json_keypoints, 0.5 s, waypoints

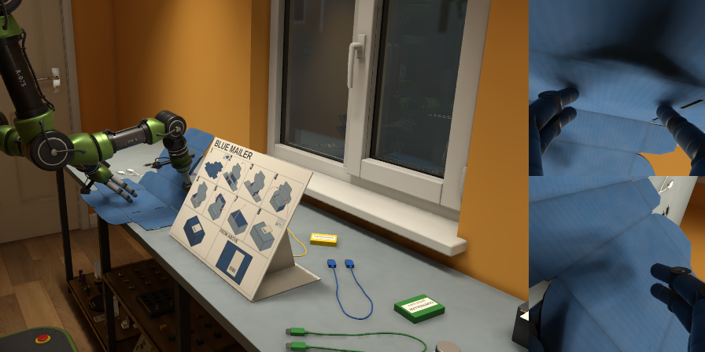R 597 -67 104, 38 74 -56, -8 63 77, 76, tips 0 -50 145, 12 43 147, -12 43 146. L 435 37 22, 69 0 -73, -9 99 -8, 83, tips 0 51 145, 12 -47 147, -12 -50 147. Base. Camera -60 -1471 533, 56 78 -28, 82 -57 2
{"right": {"points": [552.5, -155.6, 171.7, 601.2, -97.4, 67.0, 593.8, -36.9, 141.4], "thumb": [0.0, -50.2, 144.9], "index": [11.5, 43.1, 146.7], "middle": [-11.5, 43.1, 146.4]}, "left": {"points": [353.0, 36.7, 109.6, 430.6, 88.3, 18.1, 440.0, -13.9, 26.3], "thumb": [0.0, 51.1, 145.3], "index": [11.5, -47.5, 147.1], "middle": [-11.5, -50.4, 146.7]}, "base": [0.0, 0.0, 0.000]}

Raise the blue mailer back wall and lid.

{"right": {"points": [480.8, -156.6, 177.3, 559.1, -93.5, 93.7, 512.6, -30.6, 162.6], "thumb": [0.0, -51.8, 145.3], "index": [11.5, 51.2, 146.7], "middle": [-11.5, 51.2, 146.4]}, "left": {"points": [352.9, 36.1, 98.9, 428.4, 92.5, 6.4, 437.7, -17.1, 12.8], "thumb": [0.0, 51.8, 145.5], "index": [11.5, -61.5, 146.1], "middle": [-11.5, -50.7, 146.6]}, "base": [-0.1, 0.1, 0.000]}
